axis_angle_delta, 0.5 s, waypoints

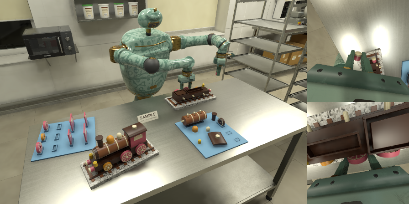R 388 124 55, 0 0 -100, -15 -99 0, 52. L 448 374 148, -1 0 -100, 76 -65 0, 20. Base. Camera 1313 -741 719, -72 46 -52, 55 84 -1

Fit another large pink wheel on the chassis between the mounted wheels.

right position: 0.2 0.0 0.0; gripper: 4.8
left position: 0.0 0.0 0.0; gripper: 1.5
base: 0.0 0.0 0.0
